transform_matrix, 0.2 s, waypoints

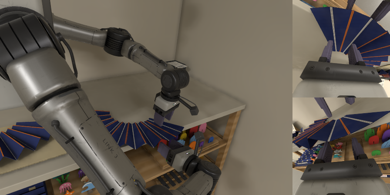R 435 -210 810, -13 99 0, 96 13 -25, 56. L 453 -141 889, -5 17 -98, -96 -30 -1, 45. Base. Camera 19 -650 1315, 50 73 -46, 84 -54 7
right matrix: 0.245 0.961 -0.130 0.435 0.034 0.126 0.992 -0.210 0.969 -0.248 -0.002 0.810; gripper: 0.056
left matrix: 0.292 -0.955 -0.045 0.453 -0.941 -0.295 0.167 -0.141 -0.173 -0.006 -0.985 0.889; gripper: 0.045
base: 0.000 0.000 0.000

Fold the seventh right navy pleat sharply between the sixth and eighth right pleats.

right matrix: 0.246 0.960 -0.131 0.433 0.036 0.126 0.991 -0.210 0.969 -0.248 -0.003 0.810
left matrix: 0.298 -0.953 -0.047 0.453 -0.940 -0.302 0.162 -0.142 -0.168 -0.004 -0.986 0.889
